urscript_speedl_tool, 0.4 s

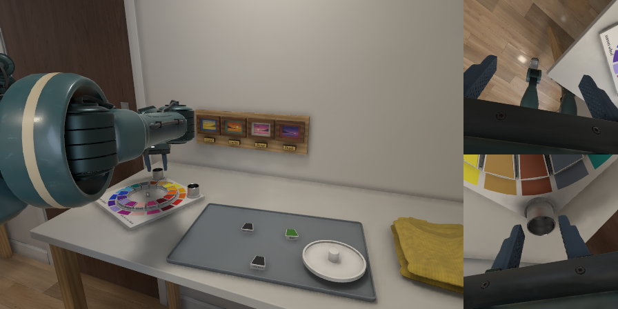R -278 390 1027, -3 95 31, -99 0 -11, 47. L -614 229 836, 0 100 0, 100 0 3, 110. Base. Camera 450, -1 32 95, 100 2 0

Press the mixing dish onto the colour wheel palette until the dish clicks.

speedl(in_tool([0.072, -0.072, -0.071, 0.02, 0.01, 0.25]), a=5) # right
rq_move(176) # right
speedl(in_tool([0.000, 0.000, 0.000, 0.00, 0.00, 0.00]), a=5) # left
rq_move(0) # left
set_base([0.000, 0.000, 0.000])
